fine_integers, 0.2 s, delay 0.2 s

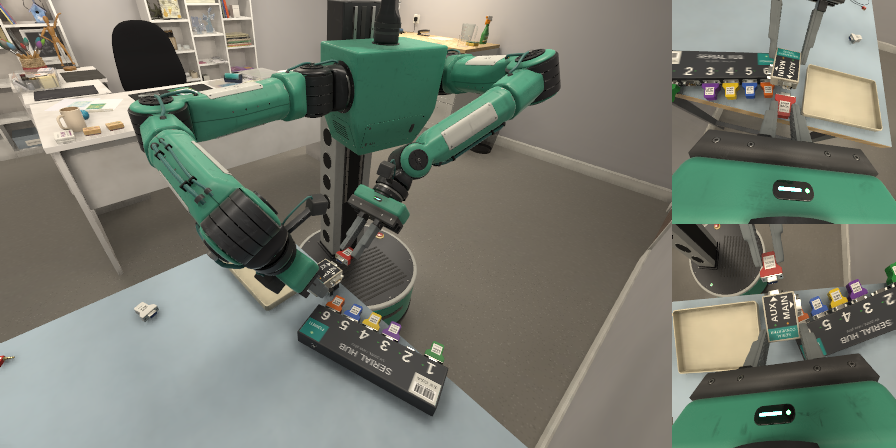R 531 -500 887, -13 49 -86, 96 27 1, 44. L 497 -392 891, 21 -76 -62, -96 -27 0, 18. Camera 871 -667 1300, -67 43 -60, 52 86 3
53084,-50007,88687,-16226,-21348,-4530,4419,49691,-39225,89098,19357,-14667,9383,1801

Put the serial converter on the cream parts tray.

53084,-50025,88695,-16218,-21345,-4538,3421,50052,-40613,88911,19251,-14806,9467,30
